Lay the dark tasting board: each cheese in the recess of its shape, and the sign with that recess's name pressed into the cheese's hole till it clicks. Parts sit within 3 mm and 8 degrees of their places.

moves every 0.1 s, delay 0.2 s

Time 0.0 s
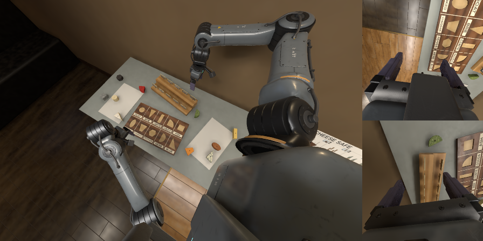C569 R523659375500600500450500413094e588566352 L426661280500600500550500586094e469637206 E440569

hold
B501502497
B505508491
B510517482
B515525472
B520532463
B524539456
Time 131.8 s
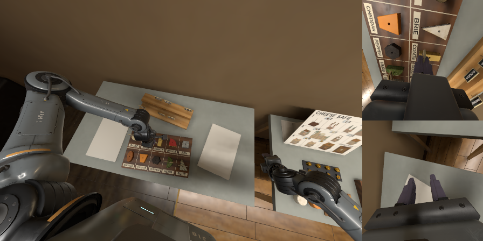C569 R610665259534586539521534408036e628578173 L456689282500600501519499598003e396581306 E522569

L503507460
L500507476
L499503490
hold
L500500501
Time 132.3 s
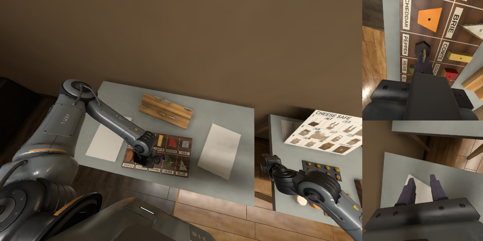C569 R610665259534586539521534408036e628578173 L458692259500600500515500599003e408592308 E522569

hold
hold
L500504500
L500508500501499500500
L501510500
L501511500
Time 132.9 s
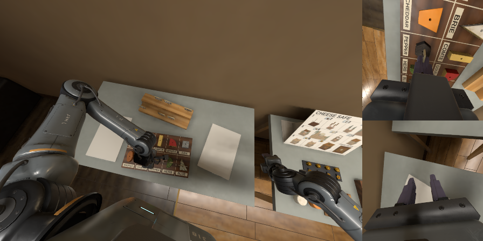C569 R610665259534586539521534408036e628578173 L458693260500600500515500599003e408593307 E522569

L500514501
L500514500
L500509500
L500506500
L500503500
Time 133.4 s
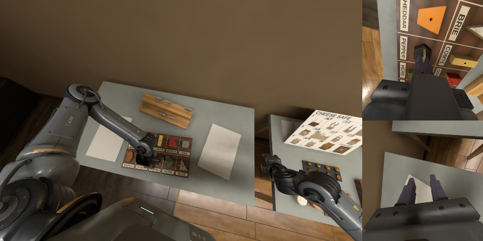C569 R609665259534586539521534408036e628578173 L458699260500600500514500599003e408596306 E522569

L500501500
L500500500
hold
hold
L500500500500500500519
hold
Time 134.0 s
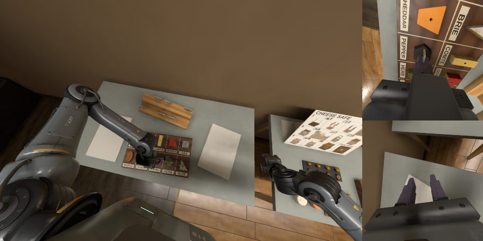C569 R610665259534586539521534408036e628578173 L458699260500600500514500599003e408596306 E522569

hold
hold
hold
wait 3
L500491500
L500475500
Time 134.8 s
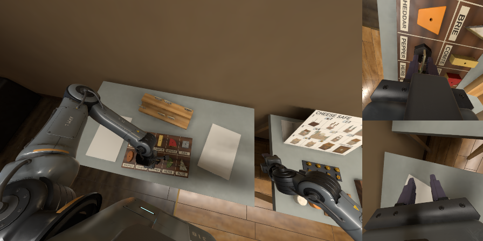C569 R610665259534586539521534408036e628578173 L458699260500600500514500599022e408596306 E522569

L504472513500502500500
L512482536500503500500
L517492553500504500500e495475506
L518497559500506500500e499478505
L519500560500507500500e501485504
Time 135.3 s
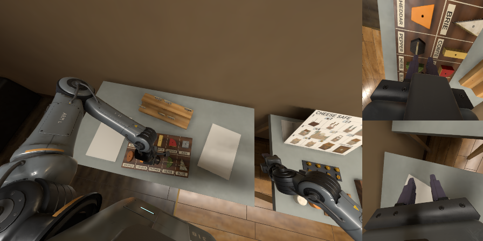C569 R609665259534586539521534408036e628578173 L461689270500600500517500598022e406586309 E522569

L518502560500506500500e507488504
L518503559500506500500
L519505559500507500500
L518507559500507500500
L518509558500506500500
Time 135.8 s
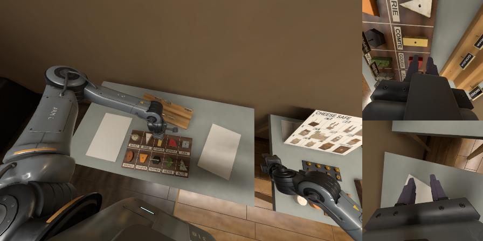C569 R610665259534586539521534408036e628578173 L472690303500600500529500596022e412580312 E522569

L516510551500504500500
L513509540501503500500
L507506526501502500500
L502502511
hold
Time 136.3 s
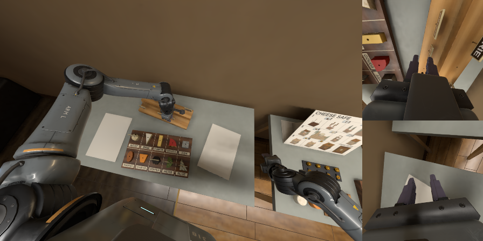C569 R610665259534586539521534408036e628578173 L480694329500600499538501593022e423581313 E522569

hold
hold
L500511500
L500522500
L500523499
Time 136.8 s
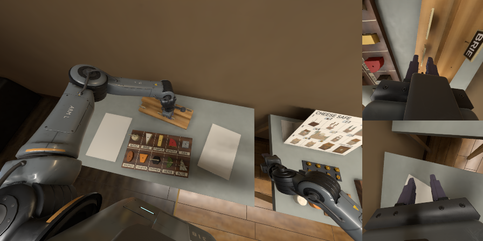C569 R610665259534586539521534408036e628578173 L481695332500600500538500592022e425583313 E522569

L500518500
L501510500
hold
hold
hold
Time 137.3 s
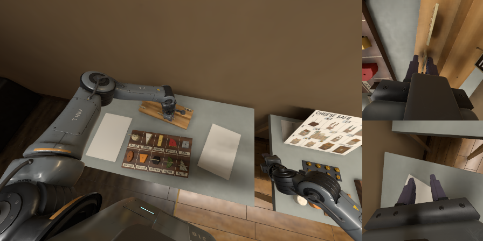C569 R610665259534586539521534408036e628578173 L481704332500600500538500592022e427588312 E522569

L500500501500500500478
hold
hold
hold
hold
L498501499500500500500
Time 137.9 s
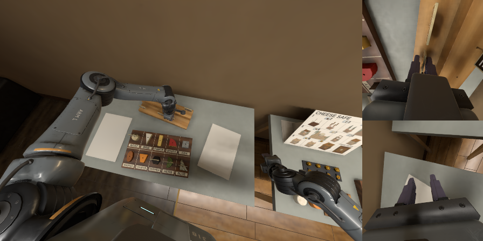C569 R610665259534586539521534408036e628578173 L481704332500600500538500592009e427588312 E522569

L499497499
L499489500
L499481500
L500475500
L501478489500498500500
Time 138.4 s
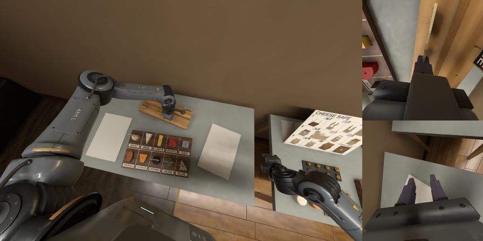C569 R610665259534586539521534408036e628578173 L481701332500600500538500592003e425585313 E522569

L502487469500496500500
L504495451500493500500e494498500
L506496442499490500500e496503499
L507495440499489500500e500506499
L505495440500489500500
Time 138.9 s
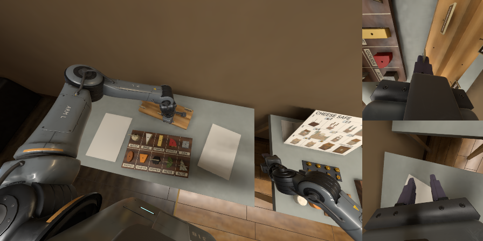C569 R609665259534586539521534408036e628578173 L482693319500600501532499595003e421581313 E522569

L504498446500491500500
L504502459499494500500
L503504476
hold
hold
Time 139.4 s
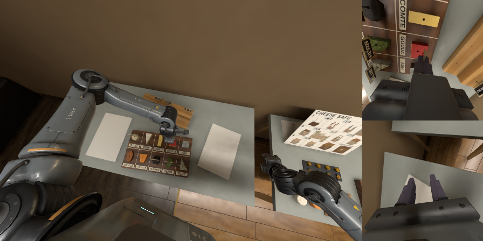C569 R610665259534586539521534408036e628578173 L485691289500600500515500599003e424587312 E522569

L499500501
L500500500
L500502500
L500505500501500501500
L500509500
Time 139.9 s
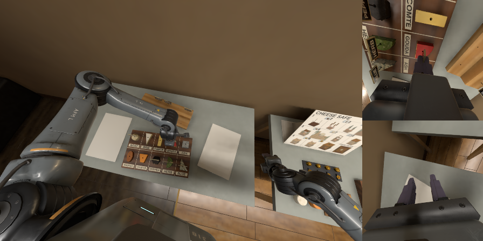C569 R610665259534586539521534408036e628578173 L485692287500600500515500599003e424587312 E522569

L500511500
L499513500
L500514500
L501512500
L500507500
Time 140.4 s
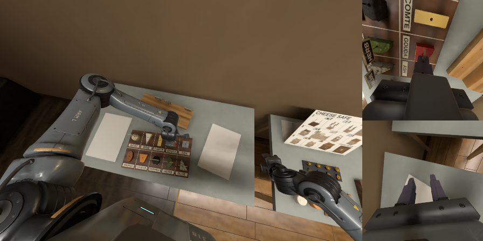C569 R610665259534586539521534408036e628578173 L484697288499600500515500599003e426590311 E522569

L500505500
L500502500
L500501500
hold
hold
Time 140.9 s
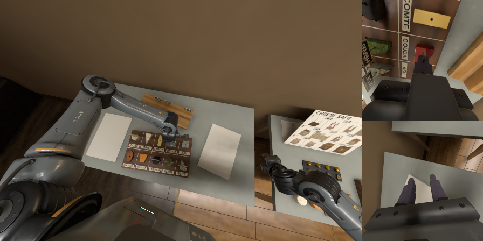C569 R609665259534586539521534408036e628578173 L484698288500600500515500599003e426591311 E522569

L500500500
hold
hold
hold
L500500500500500500519
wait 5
L500495500
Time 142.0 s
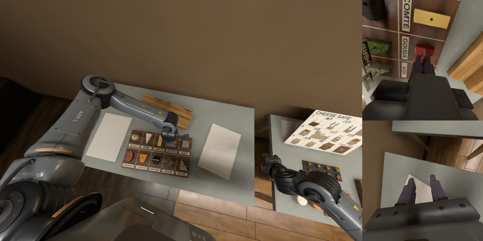C569 R610665259534586539521534408036e628578173 L484698288500600500515500599022e426591311 E522569

L500481502
L499471511
L496471530500502500500
L493478546500504500500
L493488555500505500500
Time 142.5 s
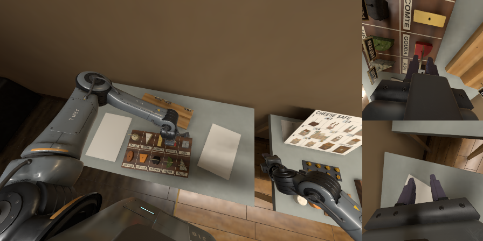C569 R610665259534586539521534408036e628578173 L484689291500600500516500599022e422584313 E522569

L493495558500506500500
L493498559500507500500
L492500559500507500500
L492501559500507500500
L492501558500507500500
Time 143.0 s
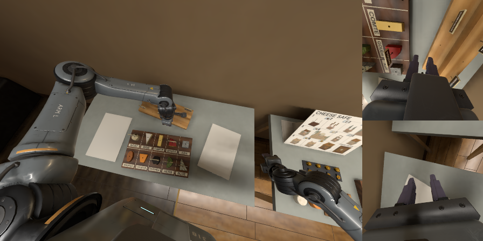C569 R610665259534586539521534408036e628578173 L480684322500600500527500596022e418577313 E522569

L493501558500506500500
L494500554500505500500
L495500543501504500500
L496504529
L498512513
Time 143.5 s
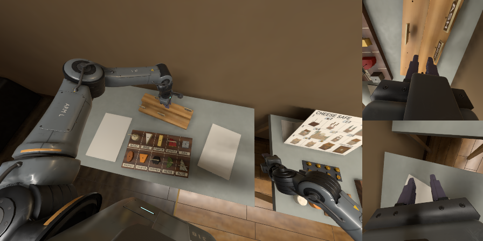C569 R610665259534586539521534408036e628578173 L476684353500600499537501593022e428577314 E522569

L500519503
L500521499
L500517499
L500509500
hold
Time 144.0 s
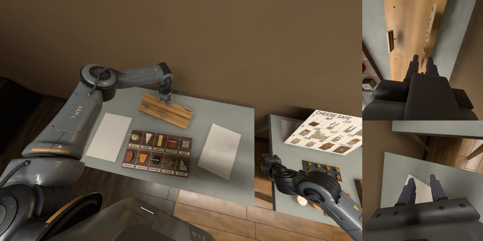C569 R610665259534586539521534408036e628578173 L476692359500600500538500592022e433582313 E522569

hold
hold
L500500500500500500478
hold
hold
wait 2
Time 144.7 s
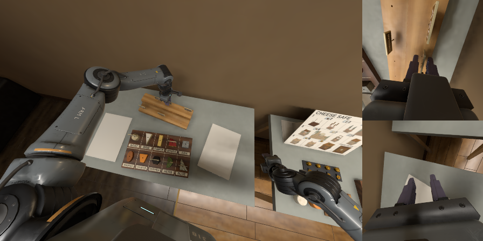C569 R610665259534586539521534408036e628578173 L476694359500600500538500592022e433584313 E522569

hold
hold
hold
L499498500
L499491500
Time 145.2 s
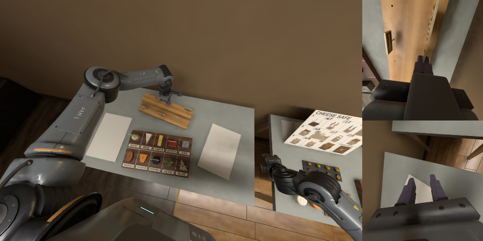C569 R610665259534586539521534408036e628578173 L476694359500600500538500592003e433584313 E522569

L500482500
L500475501
L496477494
L487486477499498500500e470484500
L478494461500496500500
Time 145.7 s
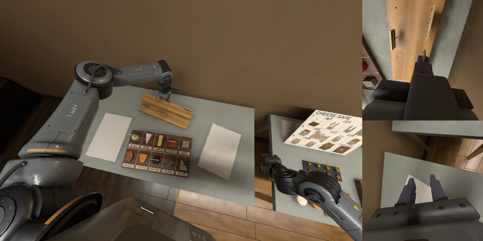C569 R610665259534586539521534408036e628578173 L475684358500600500538500592003e428577314 E522569

L472497451500495500500
L471497447499494500500
L471498446499493500500
L471501446499493500500
L470508446499493500500
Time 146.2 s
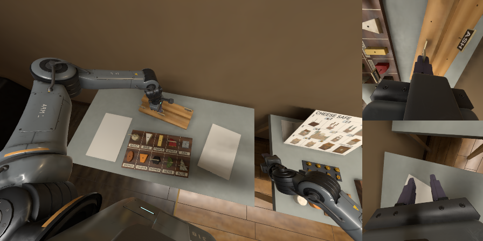C569 R609665259534586539521534408036e628578173 L462682335500600500530500596003e407574311 E522569

L471513447500494500500e467506483
L472517448500494500500e471507483
L475518454499495500500e474508484
L481517466499497500500e483508488
L488514479500498500500
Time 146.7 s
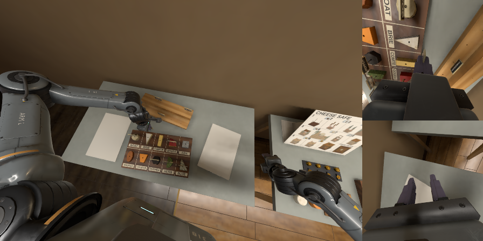C569 R610665259534586539521534408036e628578173 L446688306500600500517500599003e387576302 E522569

L495507491
L499502498
hold
hold
L501503499
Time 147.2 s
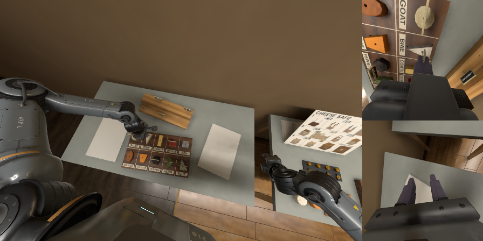C569 R610665259534586539521534408036e628578173 L441693298500600500515500599003e381579298 E522569

L502507499
L501510499
L500512500
L500514500
L500514500
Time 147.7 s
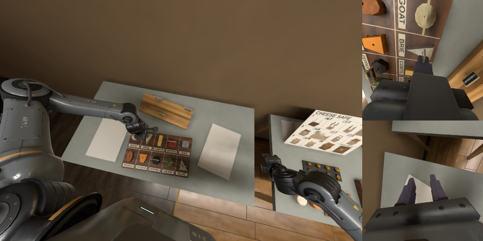C569 R610665259534586539521534408036e628578173 L442696297500600500515500599003e383580299 E522569

L500509501
L500506501
L500503500
L500501501
L500500501
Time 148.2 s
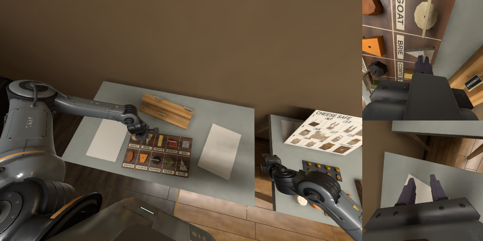C569 R609665259534586539521534408036e628578173 L442699297500600500515500599003e384582299 E522569

hold
hold
L500500500
L500500500500500500519
hold
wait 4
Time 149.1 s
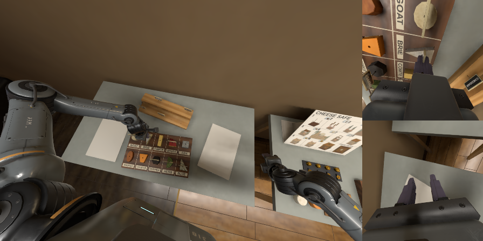C569 R610665259534586539521534408036e628578173 L442699297500600500515500599003e384582299 E522569

L500497500
L500484500
L499472504
L494476523500502500500
L488487544500505500500
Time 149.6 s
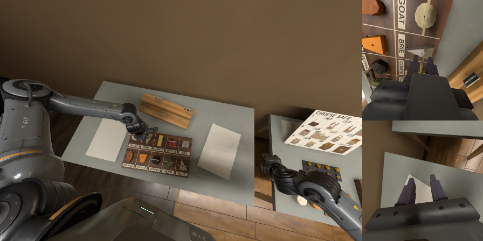C569 R610665259534586539521534408036e628578173 L442694298500600500515500599022e383581299 E522569

L485495555500507500500e501490502
L485499557500508500500e505492505
L485503558500508500500e512496509
L485506558500508500500
L485508557500508500500
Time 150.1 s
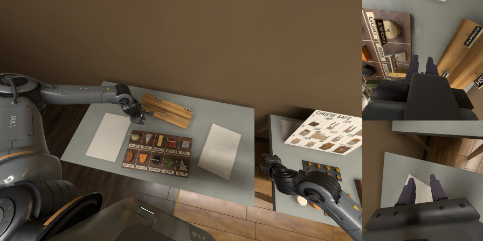C569 R610665259534586539521534408036e628578173 L434690327500600500527500596022e383574300 E522569

L485510554500507500500
L488510544501505500500
L491510532501503500500
L494514517
L498518505
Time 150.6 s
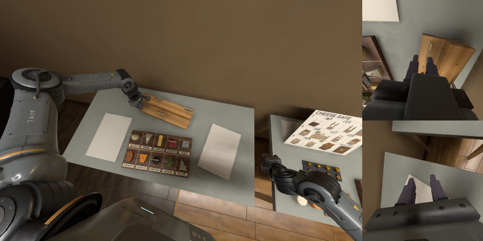C569 R610665259534586539521534408036e628578173 L427695353500600499538501592022e394578306 E522569

L500520500
L500519499
L501511500
L500503500
hold
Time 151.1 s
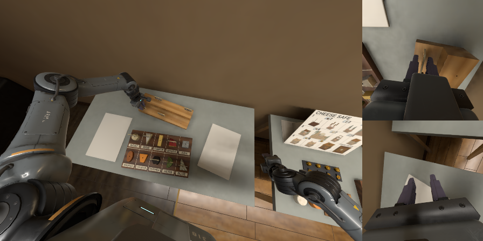C569 R610665259534586539521534408036e628578173 L427704354500600499538500592022e399583307 E522569

hold
L500500500500500500478
hold
hold
hold
hold
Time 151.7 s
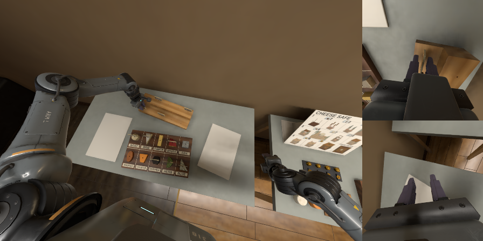C569 R610665259534586539521534408036e628578173 L427704354500600500538500592014e399583307 E522569

hold
L500500499
L500493499
L500485500
L499478500
L501475497
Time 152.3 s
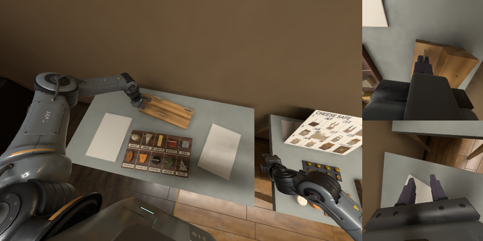C569 R610665259534586539521534408036e628578173 L427702354500600500538500592003e397581307 E522569

L511482483500499500500
L522493466500497500500
L528498453500495500500
L530498448500494500500
L531497447500493500500e498499499
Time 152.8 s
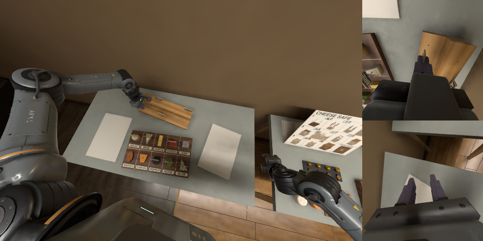C569 R609665259534586539521534408036e628578173 L431693347500600500536500593003e392577305 E522569

L532497447499493500500
L532497447499493500500
L531497446499493500500
L531497447500493500500
L529499449500494500500
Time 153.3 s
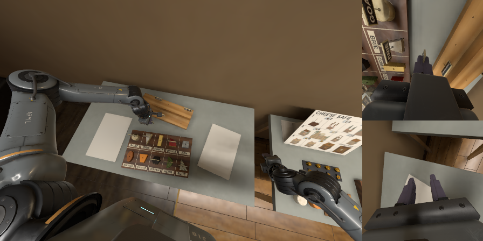C569 R610665259534586539521534408036e628578173 L449691317500600500524500597003e391578304 E522569

L523502459500496500500
L516505472
L507504486
L502501496
hold
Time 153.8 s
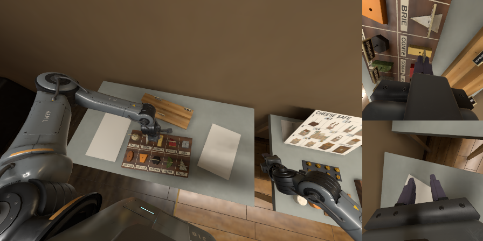C569 R610665259534586539521534408036e628578173 L463692292500600500515500599003e401584308 E522569

hold
L501504500499499499500
L501508500
L500510500e504502501
L500512500e505503501
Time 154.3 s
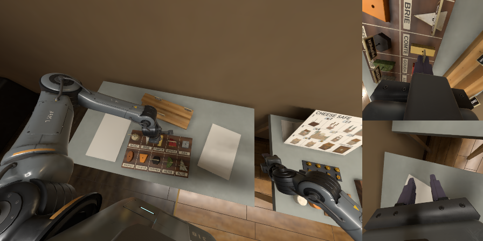C569 R610665259534586539521534408036e628578173 L463693292500600499514501599003e401585307 E522569

L500513501e503507499
L500514499
L500509500
hold
L500503499
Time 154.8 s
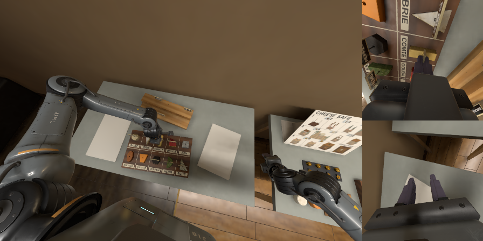C569 R609665259534586539521534408036e628578173 L463699292500600499515501599003e403588307 E522569

L500501499
L500500499
hold
hold
L500500500500500500500
L500500500500500500519
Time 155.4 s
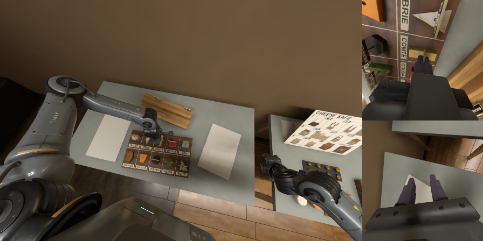C569 R610665259534586539521534408036e628578173 L463699292500600500514500599003e403587307 E522569

hold
hold
hold
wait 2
L500491501
L500476501
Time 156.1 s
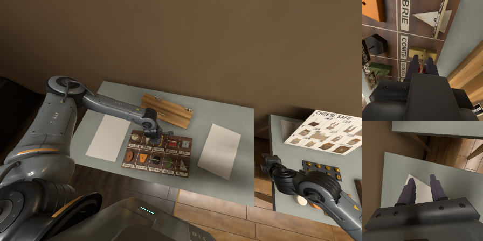C569 R610665259534586539521534408036e628578173 L463699292500600500514500599022e403587307 E522569

L499468514500501500500
L498471534500503500500
L496481551500505500500
L495491559500506500500
L495497561500506501500e506489504
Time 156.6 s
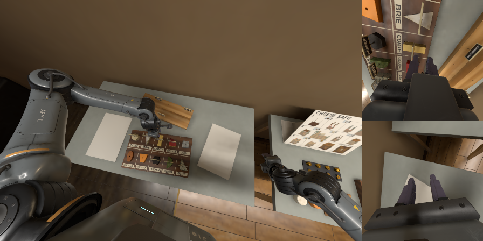C569 R610665259534586539521534408036e628578173 L462685305501600500519500598022e398578308 E522569

L496500561500506501500e512490506
L496500562500507500500
L496500562500507500500
L495500561501506500500
L495500561501506500500
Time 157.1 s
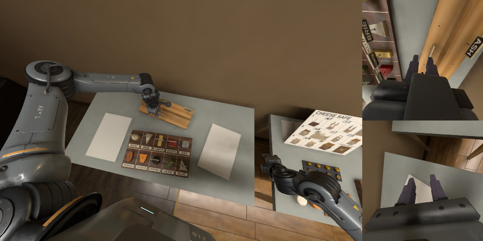C569 R609665259534586539521534408036e628578173 L460685340500600499531501595022e406575311 E522569

L495501555501505500500
L496501543501503500500
L497505527
L499514511
L500520502
